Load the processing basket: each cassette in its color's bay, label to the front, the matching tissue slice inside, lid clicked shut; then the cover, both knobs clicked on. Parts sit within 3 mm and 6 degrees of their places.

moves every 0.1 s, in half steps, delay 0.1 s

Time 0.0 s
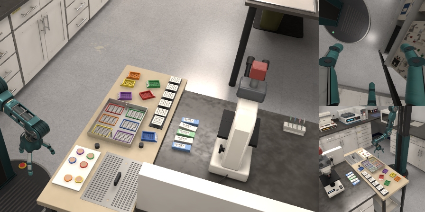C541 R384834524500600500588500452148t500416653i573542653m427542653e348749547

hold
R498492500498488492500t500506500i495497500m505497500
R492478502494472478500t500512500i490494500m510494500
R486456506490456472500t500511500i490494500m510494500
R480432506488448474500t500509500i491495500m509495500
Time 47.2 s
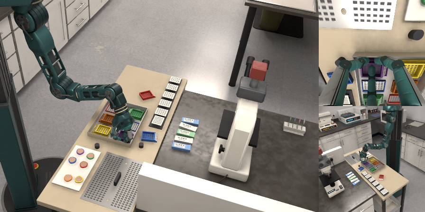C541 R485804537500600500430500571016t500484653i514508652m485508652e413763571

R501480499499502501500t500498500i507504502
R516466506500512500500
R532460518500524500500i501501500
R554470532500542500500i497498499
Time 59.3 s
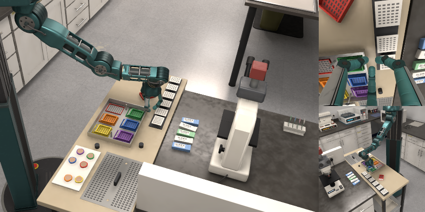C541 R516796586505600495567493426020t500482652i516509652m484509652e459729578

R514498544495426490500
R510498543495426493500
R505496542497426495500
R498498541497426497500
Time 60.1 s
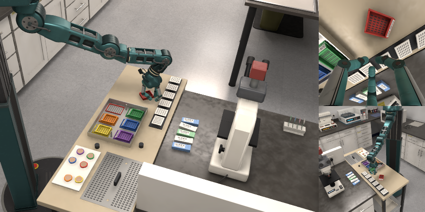C541 R519795604515599503595484526020t500482652i516509652m484509652e464719595

R480500535496426507500
R477502535495426509500
R477502535495426509500
R478500534495428509500
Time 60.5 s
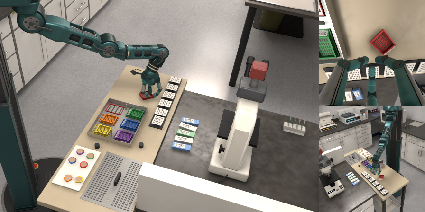C541 R514795611507599507569490571020t500482652i516509652m484509652e460722602

R478502534495428509500
R481500537493426507500
R481500537495426506500
R484500536495430503500
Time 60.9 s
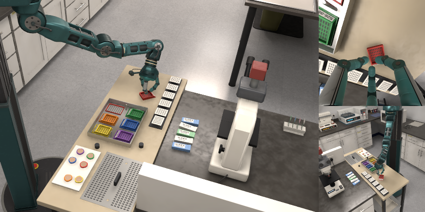C541 R510795619498600504523496597020t500482652i516509652m484509652e455727608

R488502535496434499500
R491502532497442497500
R493502529498452496500
R497500521501464493500
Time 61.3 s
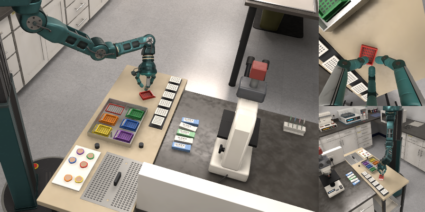C541 R507795626496600500475499597020t500482652i516509652m484509652e447735612

R499500513502476494500
R499500504503488497500
hold
hold
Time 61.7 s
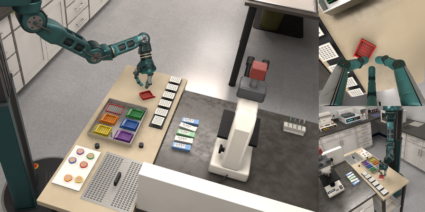C541 R507795629500600500457500590020t500482652i516509652m484509652e442740612

hold
hold
R500502500
R500504500
R500518500
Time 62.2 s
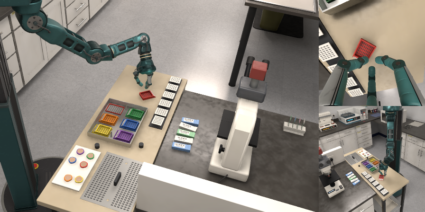C541 R506796629500600500457500590020t500482652i516509652m484509652e442740612

R500532500499498499500
R500544500
R500546500t500503500i498499500m502499500
R500534500t500505500i496498500m503498500
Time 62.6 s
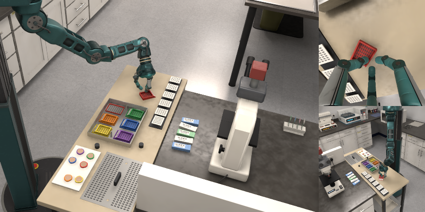C541 R506803629500600499456501590020t500482652i516509652m484509652e442740612

R500518500t500505500
R500508500t500505500i496498500m504498500
Rt500505500i496498500m504498500
Rt500502500i496498500m504498500
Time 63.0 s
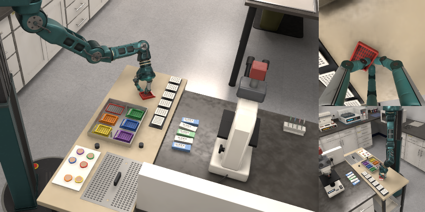C541 R507806629500600499456501590010t500488652i512507652m488507652e442739612

Rt500499500i501500500m504497500
R500504500m505497500
Rm506497499
Rm506496499
Rt500509496i488493494m513493492
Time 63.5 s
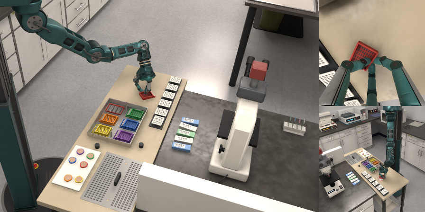C541 R507806629501600499456501590008t500487653i512507653m491505654e442739612

Rt500519489i477487484m523487482
Rt500526484i471483477m530483473
R499500499t500525484i476486481m528484475
R499488499t500524485m527484476
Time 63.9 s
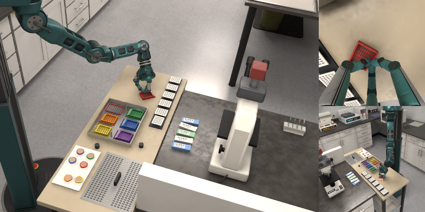C541 R507806629500600499456501590000t500489652i506504650m494503652e442739612

R499472499501504499500
R501450496503512497500i478487482m526484477
R499438492505520497500i478486482m526483477
R496444486510530495500i478486482m526483476
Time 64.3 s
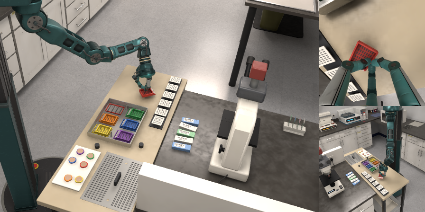C541 R507799629502600501461500592000t500489652i506504650m494503651e441740612

R495458482514538491500i478486482m526483477
R496476480520544486500t500525484i478486482m526483477
R499484480526548480500i478486482m526483477
R502490480531554477500i478486482m525482477
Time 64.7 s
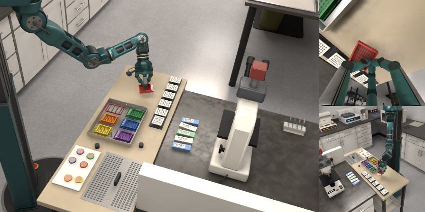C541 R506791625512599511489490599000t500489652i506504650m494503652e440744608

R507492483535556475500i479486483m525482477
R510494485538558475500i479486483m525482477
R510492485538558475500i479486483m525482477
R506492484540560479500i479486483m525482477
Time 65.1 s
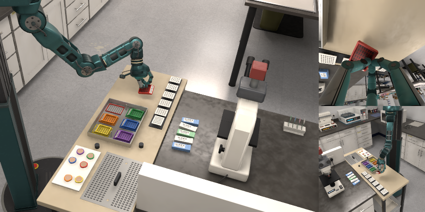C541 R508789622538589526525464590000t500489652i506504650m494503651e434751600

R503492481540560482500i479485483m525481477
R499494477542562486500i479485483m525481477
R493494475540562490500i479485483m524481477
R488494474541562496500i479485483m524481477
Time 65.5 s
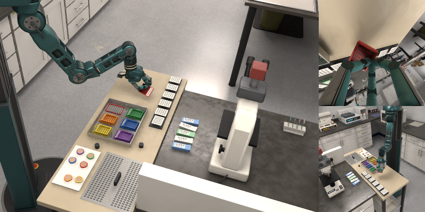C541 R509787618561575527552437557000t500489652i506504650m494503652e426757594

R483496474540562500500i480485483m524481477
R480498471539564505500t499525483i480485483m524480477
R475500470539564508500i480485483m524480477
R473500471539562510500i480485483m524480477
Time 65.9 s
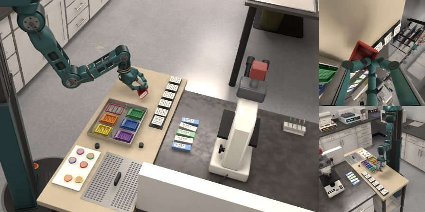C541 R506786612571569517568428508000t500489652i506504650m494503651e419760589

R468502469538562515500i480485483m524480477
R466504470537562519500t499526483i480485483m524480477
R463504470537562522500t499526483i481485484m523480477
R459506471534562525500t499526483i481485484m523480477
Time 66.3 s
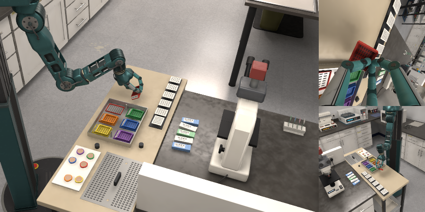C541 R499787605567574504568440458000t500489652i506504650m494503651e414762586

R456506472533562526500t499526483i481485484m523480477
R453508472532562531500t499526483i481485485m523480478
R450508472529560534500t499526483i481485485m523480478
R449508471528560535500t499526483i481485485m523479478
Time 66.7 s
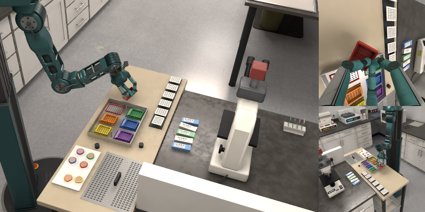C541 R489788599551586496549468419000t500489652i506504650m494503651e410764583

R450508469525560538500t499526483i482485485m523479478
R453508469521558537500t499526483i482485485m523479478
R457508467518554534500t499526483i482485485m523479478
R464508468515548529500t499526483i482485485m523479478
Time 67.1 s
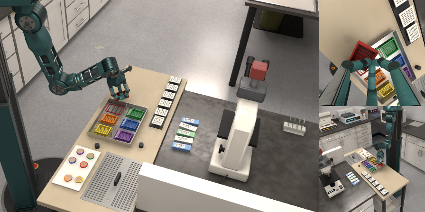C541 R477790593524597496515492401000t500489652i506504650m494503651e408764580

R471506469510542525500t499526482i482485485m522479478
R478506470507538522500t499526482i482485485m522479478
R485510471505532518500t499526482i483485485m522479478
R490516478504526511500t499526482i483485485m522479478
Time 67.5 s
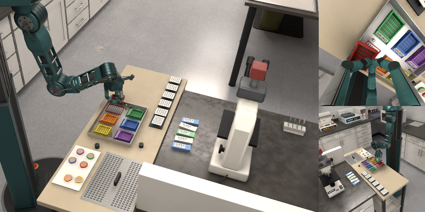C541 R471792586506600499485500401000t500489651i506504650m494503651e407764578

R493522483501520508500t499526482i483485486m522479478
R495522490500512506500t499526482i483485486m522479478
R498518496500506503500t499526482i483485486m522478478
R499510499t499526482i484485486m522478478
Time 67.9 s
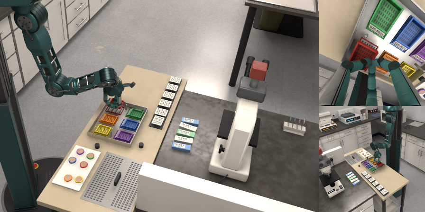C541 R470796583500600500473500404000t500489651i506504650m494503651e406765577

R500504500t499527482i484485486m522478478
Rt499527482i484485486m522478478
Rt499527482i484485487m522478478
Rt499527482i484485487m521478478
Rt499527482i484485487m521478478
Rt499527482i485485487m521478478
Rt499527481i485485487m521478478
Rt499527481i485485487m521478478
Rt499527482i485485488m521478479
Rt499527482i485485488m521477479
R500504500t499527482i485485488m521477479
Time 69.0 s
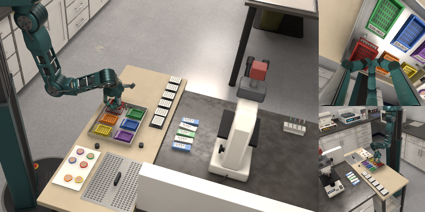C541 R470797583500600500473500404000t500489651i506504650m494503651e405765577

R499508501t499527482i485485488m521477479
R499518501500498500500t499527482i486485488m521477479
R500528500t499527482i486485488m520477479
R500526500t499527481i486485488m520477479
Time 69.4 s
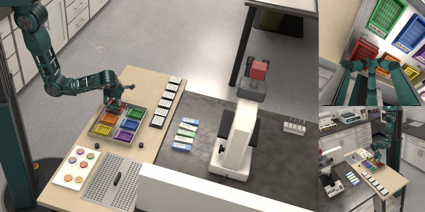C541 R470800583500600500474500404000t500489651i506504650m494503652e404765578

R500516500t499527481i486485488m520477479
R500510500t499527481i486485488m520477479
R500508500t499527481i486485488m520477479
R500506500t499527481i487485488m520477479
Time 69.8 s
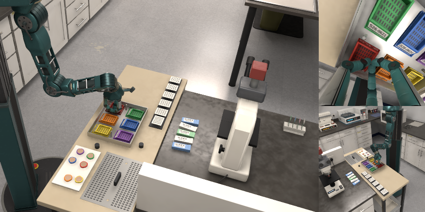C541 R469804583500600500473500404000t500489651i506504650m494503651e403765578

R500506500t499527481i487485489m520477479
Rt499527481i487485489m520477479
Rt499527481i487485489m520476479
Rt499527481i487485489m519476479
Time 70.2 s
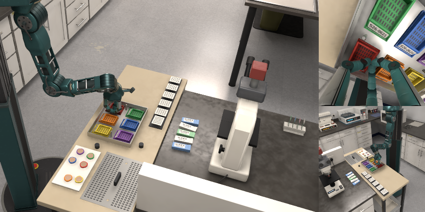C541 R470804583500600500474500404000t500489651i506504650m494503651e403765578

Rt499527481i487485489m519476479
Rt499521487i489490493m518484485
R500500500t500508496i497496498m505493496
R500498500t500499500i501500500m499500500
Rt500499500
Rt500499499i501501499m499501499
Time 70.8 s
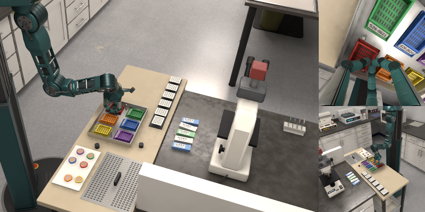C541 R470804583500600500473500404003t500487652i507504651m493504652e403765578

Rt500499499i502501499m498501499
Rt500499499i503502500
Rm498501500
hold
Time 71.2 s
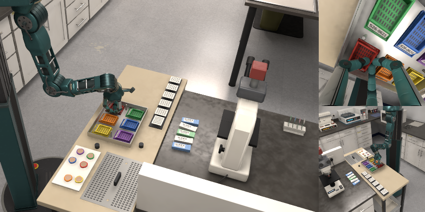C541 R469804583500600500474500404008t500485651i510506650m491505651e403765578

Ri500500501
Rt500501500i499500500
hold
Rt500497501i504502501m494504501
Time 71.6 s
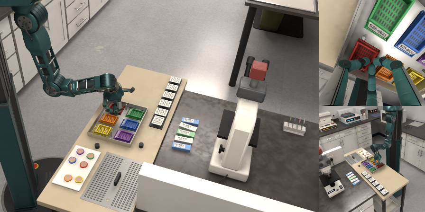C541 R469804583500600500474500404009t500485651i510506651m490506651e403765578

R500498500t500495501i506503501m493504501
Ri506503502
hold
Ri502501501
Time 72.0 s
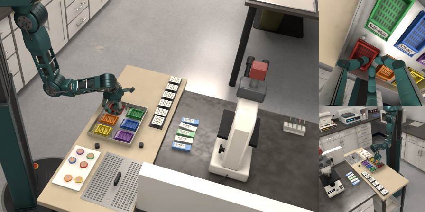C541 R469804583500600500474500404021t500481652i516509652m484509652e403765578

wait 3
R499486499t500495500i505503500m495503500
R497472495500502500500t500497500i503502500m497502500
R490462478500510500500t500492500i507504500m493504500
R480462456500518500500t500493500i506503500m494503500
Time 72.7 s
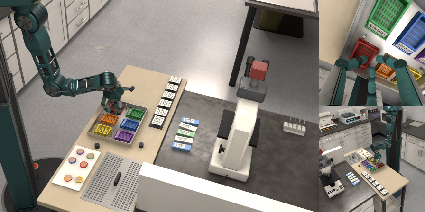C541 R469801583500600500473500404028t500478652i519511652m480511652e403765578

R469476430500528500500
R459490410500536500500
R453500402500538500500
R454502401499538501500
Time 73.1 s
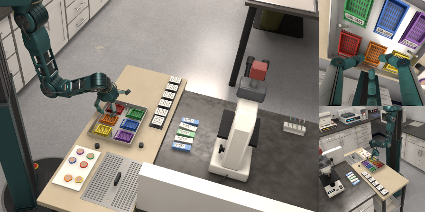C541 R463795569501600501455501411041t500471652i525514652m475514652e400766576

R456502402499540501500
R456500402499540501500
R454500401499540501500
R455500399497540500500
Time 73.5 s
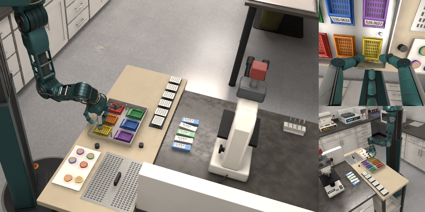C541 R454795549501600501432501427042t500471652i525514652m475515652e396766574

R455502399497540500500
R457502401499538501500
R455500399499538501500
R457500401499538501500
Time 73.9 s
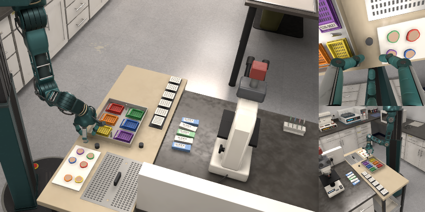C541 R444796528501600501414501449042t500471652i525514652m475515652e396766569

R457500406499538501500
R461500415499534501500
R472500438497524500500
R485500466497514500500
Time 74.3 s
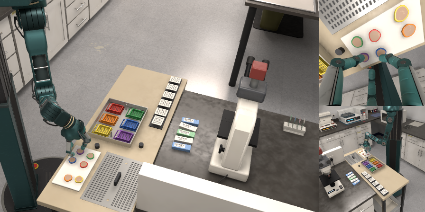C541 R435795508501600501403501474042t500471652i525514652m475515652e396764560

R493500486
R498500496499502501500
hold
R501500501
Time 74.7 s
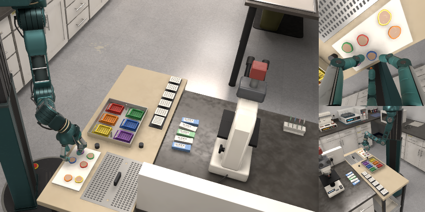C541 R433796503501600500402501481042t500471652i525514652m475515652e396763557

hold
hold
hold
R501502501
R501512501
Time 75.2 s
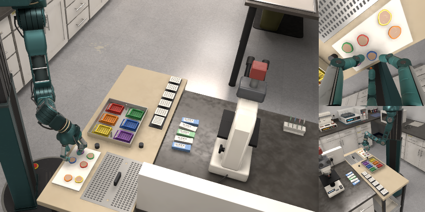C541 R433796503500600500402500481042t500471652i525514652m475515652e396763558

R501524501
R500536500
R501540499
R500532500
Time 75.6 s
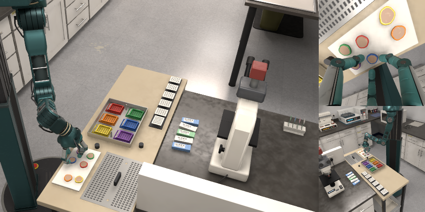C541 R433801503500600500402500481042t500471652i525514652m475515652e395764559

R500520500
R500508500
hold
Rt500502500i498499500m502499500
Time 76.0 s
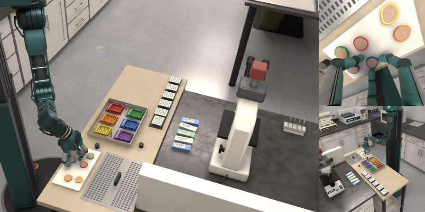C541 R434805503500600500402500481042t500471652i525514652m475515652e395764560

Rt500504500i496498500m504498500
Rt500504500
Rt500504500i496498500m504498500
Rt500504500i496498500m503498500
Rt500504500i496498500m503498500
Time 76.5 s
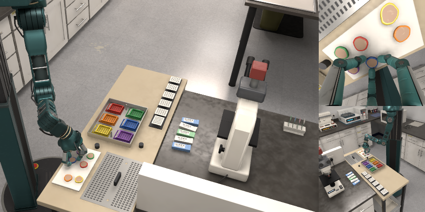C541 R433805503500600500402500481033t500476652i521512652m478512652e395764560

Rt500499500i499500500m500500501
Rt500502499i496498498m504498498
Rt500505498i493496497m507496497
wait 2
R500490503
R505476507
R520456520
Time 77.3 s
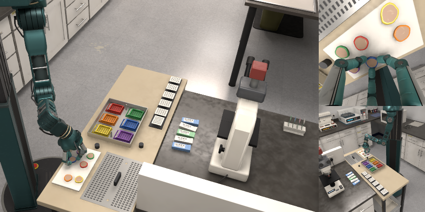C541 R434803504500600500402500481029t500477652i520511652m480512652e395764560

R538446536500498500500
R553460555
R566480567501498501500
R571494574
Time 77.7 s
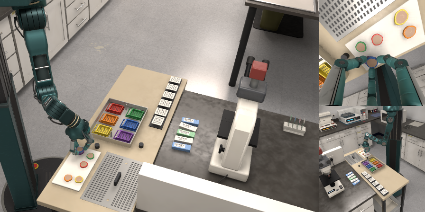C541 R442795512500600500402500480029t500477652i520511652m480512652e397764562

R572498572500498500500
R571500574
R573500575
R574500573501498499500
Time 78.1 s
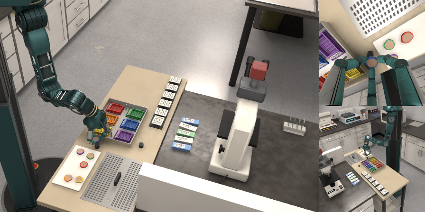C541 R458794528499600500402499479029t500477652i520511652m480512652e400765567

R572500572
R572500572
R571500574500498497500
R571500574
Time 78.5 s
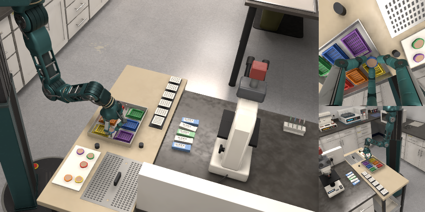C541 R473794543499600500403499478029t500477652i520511652m480512652e404764570

R571500574501498499500
R568504568
R562508560
R542508543
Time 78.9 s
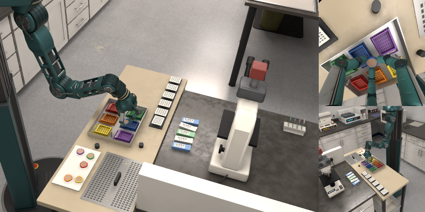C541 R488795558499600500403499477029t500477652i520511652m480512652e412763572

R523506523
R508504509501498499500
hold
hold
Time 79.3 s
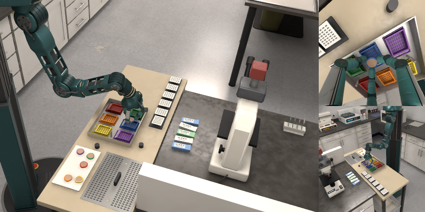C541 R492796563500600500403500476029t500477652i520511652m480512652e416762574

hold
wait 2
R500502500
R500510500497500500500
R499518499
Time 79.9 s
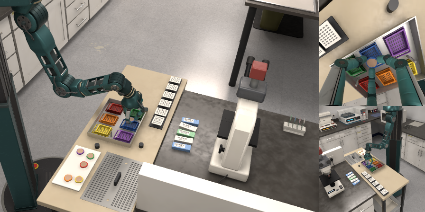C541 R492796563500600500403500476029t500477652i520511652m480512652e415762574

R500522500
R500520500
R500514500
R500508500
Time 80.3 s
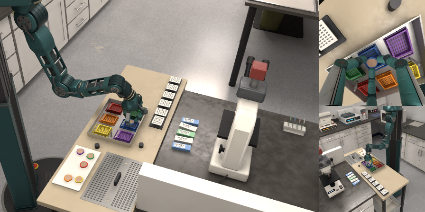C541 R492800563500600499403500476029t500477652i520511652m480512652e414762574

R500506500
hold
hold
hold
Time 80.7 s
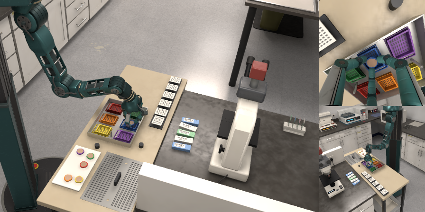C541 R493802563500600499403500476029t500477652i520511652m480512652e414762574

Rt500502499i497498499m503498499
R500498500t500501500i499500500m501500500
R500496500t500499500i501500500m499500500
Rt500498500i501501500m499501500
R500498500t500498500i502501500m498501500
